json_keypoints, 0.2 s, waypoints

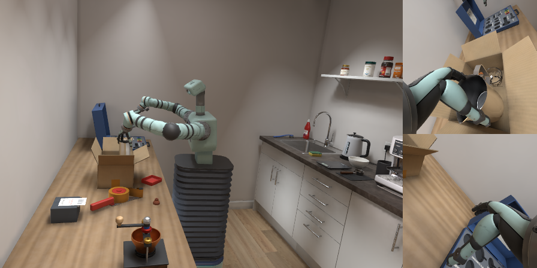R 501 -361 278, 0 0 -100, 99 17 0, 81, tips 13 -18 99, 18 96 100, 3 96 102. L 500 203 258, -17 -7 -98, -71 70 7, 81, tips 12 11 103, 17 -86 105, 4 -80 106. Base. Camera 326 1935 733, -16 -96 -21, -99 14 9
{"right": {"points": [502.0, -360.6, 398.4, 451.9, -369.3, 278.6, 551.0, -352.1, 278.2], "thumb": [13.0, -18.1, 99.4], "index": [17.7, 96.4, 99.9], "middle": [3.4, 96.4, 101.9]}, "left": {"points": [519.8, 212.3, 376.3, 463.7, 238.5, 261.9, 535.3, 168.2, 254.9], "thumb": [11.8, 10.8, 102.8], "index": [17.4, -86.0, 105.2], "middle": [3.7, -79.6, 106.4]}, "base": [0.0, 0.0, 0.000]}

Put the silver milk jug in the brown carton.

{"right": {"points": [502.0, -360.4, 398.4, 451.9, -369.2, 278.6, 551.0, -352.0, 278.2], "thumb": [13.1, -18.0, 99.4], "index": [17.7, 96.2, 100.0], "middle": [3.4, 96.6, 101.9]}, "left": {"points": [520.3, 212.6, 373.9, 469.4, 233.8, 259.0, 530.6, 173.6, 253.0], "thumb": [12.2, -6.8, 106.8], "index": [16.6, -76.9, 107.0], "middle": [3.7, -75.6, 106.4]}, "base": [0.1, -0.1, 0.000]}
